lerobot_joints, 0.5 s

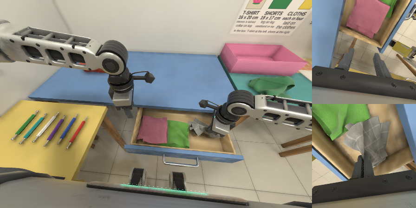R joints 67 61 -92 125 66 -77 -3, 337 -223 777, 4 0 -100, 94 -35 4, 4. L joints 102 41 -106 125 93 -78 2, 341 126 891, 0 0 -100, -99 -17 0, 50. Torso joints 361. Base. Head 5 52. Camera 115 6 1227, 61 5 -79, 9 -100 0
{"right_j1.pos": 67.0, "right_j2.pos": 61.1, "right_j3.pos": -92.1, "right_j4.pos": 124.9, "right_j5.pos": 65.6, "right_j6.pos": -77.3, "right_j7.pos": -2.7, "right_grip.pos": 3, "left_j1.pos": 101.5, "left_j2.pos": 41.1, "left_j3.pos": -105.7, "left_j4.pos": 124.7, "left_j5.pos": 92.7, "left_j6.pos": -78.5, "left_j7.pos": 1.7, "left_grip.pos": 45, "t1.pos": 360.7, "forward.pos": 0.0, "left.pos": 0.0, "turn_left.pos": 0.0, "pan.pos": 5.0, "tilt.pos": 52.0}

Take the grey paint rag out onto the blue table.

{"right_j1.pos": 67.8, "right_j2.pos": 61.4, "right_j3.pos": -91.6, "right_j4.pos": 125.3, "right_j5.pos": 66.7, "right_j6.pos": -78.0, "right_j7.pos": -3.7, "right_grip.pos": 4, "left_j1.pos": 101.5, "left_j2.pos": 41.1, "left_j3.pos": -105.7, "left_j4.pos": 124.7, "left_j5.pos": 92.7, "left_j6.pos": -78.5, "left_j7.pos": 1.7, "left_grip.pos": 45, "t1.pos": 360.7, "forward.pos": -0.1, "left.pos": 0.0, "turn_left.pos": 0.0, "pan.pos": 5.0, "tilt.pos": 52.0}
